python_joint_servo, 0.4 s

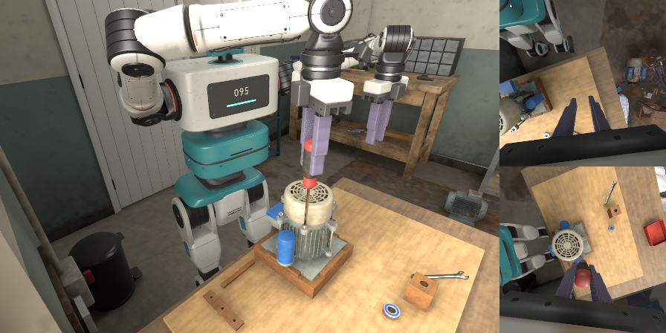R joints 125 14 -104 73 -56 95 -15, 483 -57 335, 0 0 -100, 95 -32 0, 29. L joints 120 61 -100 110 110 -101 50, 400 289 270, 0 0 -100, 0 100 0, 30. Torso joints 390. Base. Camera 808 -420 597, -73 49 -49, 57 82 -2
right.servo_j([2.175, 0.239, -1.820, 1.269, -0.984, 1.666, -0.263])
right.gripper.move(0.029)
left.servo_j([2.098, 1.059, -1.739, 1.924, 1.914, -1.758, 0.871])
left.gripper.move(0.030)
torso.move(0.390)
base.move(0.000, 0.000, 0.000)

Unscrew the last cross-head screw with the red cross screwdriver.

right.servo_j([2.248, 0.220, -1.935, 1.274, -0.894, 1.604, 0.540])
right.gripper.move(0.000)
left.servo_j([2.097, 1.060, -1.740, 1.925, 1.913, -1.757, 0.871])
